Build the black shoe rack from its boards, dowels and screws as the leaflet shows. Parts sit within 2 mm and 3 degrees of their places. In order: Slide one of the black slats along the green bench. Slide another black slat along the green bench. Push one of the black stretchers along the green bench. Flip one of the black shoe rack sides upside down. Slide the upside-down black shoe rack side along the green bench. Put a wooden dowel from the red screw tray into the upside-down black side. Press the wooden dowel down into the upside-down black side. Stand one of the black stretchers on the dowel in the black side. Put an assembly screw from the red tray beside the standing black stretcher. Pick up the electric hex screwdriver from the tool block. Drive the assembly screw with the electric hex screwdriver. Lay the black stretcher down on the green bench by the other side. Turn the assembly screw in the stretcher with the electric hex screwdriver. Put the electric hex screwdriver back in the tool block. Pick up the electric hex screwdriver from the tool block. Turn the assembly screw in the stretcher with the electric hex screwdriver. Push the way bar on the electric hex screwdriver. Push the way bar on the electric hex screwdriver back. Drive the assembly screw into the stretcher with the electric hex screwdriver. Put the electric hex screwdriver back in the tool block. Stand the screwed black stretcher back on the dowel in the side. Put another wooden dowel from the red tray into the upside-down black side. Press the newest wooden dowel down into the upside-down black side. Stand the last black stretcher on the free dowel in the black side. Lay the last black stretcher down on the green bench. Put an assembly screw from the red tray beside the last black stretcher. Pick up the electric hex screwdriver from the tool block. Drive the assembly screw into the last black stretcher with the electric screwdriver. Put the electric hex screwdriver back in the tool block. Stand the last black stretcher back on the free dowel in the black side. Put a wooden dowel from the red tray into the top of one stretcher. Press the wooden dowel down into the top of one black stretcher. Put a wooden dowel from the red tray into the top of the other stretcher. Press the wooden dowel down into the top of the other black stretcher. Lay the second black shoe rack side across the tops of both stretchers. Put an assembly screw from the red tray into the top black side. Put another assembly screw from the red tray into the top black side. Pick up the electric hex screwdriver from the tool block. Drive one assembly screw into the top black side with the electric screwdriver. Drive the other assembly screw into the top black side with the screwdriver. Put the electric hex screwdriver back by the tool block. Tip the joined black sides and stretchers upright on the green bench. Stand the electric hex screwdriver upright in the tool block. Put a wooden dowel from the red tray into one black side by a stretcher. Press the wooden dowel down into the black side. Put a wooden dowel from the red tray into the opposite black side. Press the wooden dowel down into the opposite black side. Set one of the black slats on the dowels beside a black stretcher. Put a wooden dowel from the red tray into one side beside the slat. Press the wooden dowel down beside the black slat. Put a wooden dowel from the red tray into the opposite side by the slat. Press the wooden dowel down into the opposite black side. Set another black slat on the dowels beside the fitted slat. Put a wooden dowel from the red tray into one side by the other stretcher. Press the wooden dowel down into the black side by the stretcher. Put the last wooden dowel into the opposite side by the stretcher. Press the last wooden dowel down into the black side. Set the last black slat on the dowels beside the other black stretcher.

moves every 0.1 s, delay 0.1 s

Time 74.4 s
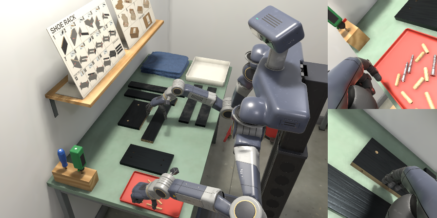C537 R494757565500600500405500532092t515493624i521600625m504600625r488601622l472601604e591735552 L482758426500600500578500438049t515500624i516416617m506456574r490459567l478461559e562684363

L498506510500519500500t500494495i500504492
L498506510500519500500t499495493i500504494
L498506510500519500500t499496492i500504496
L498506510500518501500t500496492i501505499
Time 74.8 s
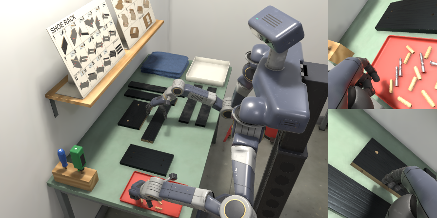C537 R494757565500600500405500532092t515493624i521600625m504600625r488601622l472601604e591735552 L481761430501600500557500418038t515492618i516422608m506456574r490459567l478461559e556686365

L498506510500518501500t501496492i501505500e483508509
L498506510500518500500t501495493i501505500
L498505509500517500500t501495495i501505500
L499504507500514500500t500495497i500505500
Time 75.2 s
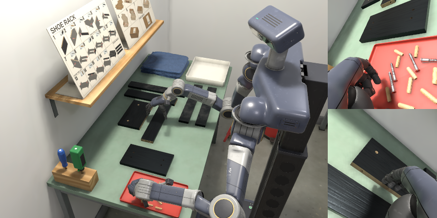C537 R494757565500600500405500532092t515493624i521600625m504600625r488601622l472601604e591735552 L480764434500600500533500406029t516486608i517428607m506456574r490459567l478461559e549690369

L500503505499509500500t500495498i500505500
L500501503499506500500t500495499i500505500
L501500502500503500500t501495500i501505500
Li501505500
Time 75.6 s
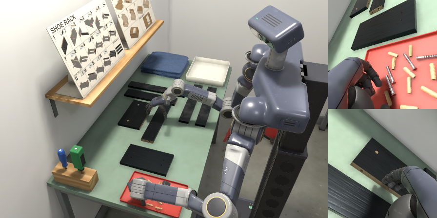C537 R494757565500600500405500532092t515493624i521600625m504600625r488601622l472601604e591735552 L479765436500600500520499402019t516480606i517434608m506456574r490459567l478461559e544692372

Lt501495500i500505500
Lt501496500i500505500
Lt501495500i501505500
Lt501496500i501505500
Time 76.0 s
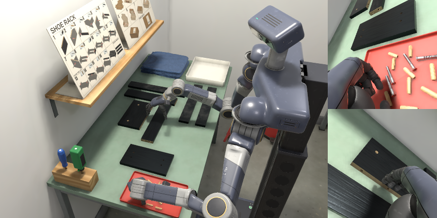C537 R494757565500600500405500532092t515493624i521600625m504600625r488601622l472601604e591735552 L479765436500600500520500402011t517474606i518440608m507456574r490459567l478461559e544693372

L501501500t500495500i500505500
L501503500t500495500i500505500
L501506500t500495500i501505500
L501509500500500501500t500495500
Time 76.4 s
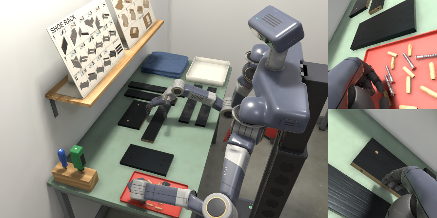C537 R494757565500600500405500532092t515493624i521600625m504600625r488601622l472601604e591735552 L479766436500600500520500402002t518468607i519446608m507456574r490459567l478461559e544693372

L501510501t500496500
L501509501t500496500i500501500
L499506500t500496500
L495502499t500496500e494498502
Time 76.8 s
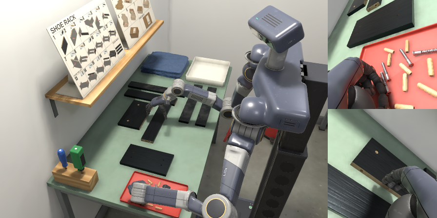C537 R494757565500600500405500532092t515493624i521600625m504600625r488601622l472601604e591735552 L479771436500600500520500402000t518463607i520449608m507456574r490459567l478461559e545696373

L492499499t500495500
L491499498t500497499
L491499498t501492495i501508495m500500499r500500498l501500499
L493499499t502484488i503516488m500500497r500500497l501500497
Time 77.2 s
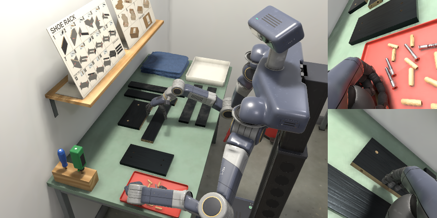C537 R494758565500600500405500532092t515493624i521600625m504600625r488601622l472601604e591735552 L475771435500600500520500402000t518460607i520448608m507456574r490459567l478461559e542696375

L495497499t504479484i504520483r500500497
L499494500m500500497r500500497l501500497
L501491500t503484489i503515488m500500497r500500497l501499497
L503488501t503488492i503511492m500500497r500500497
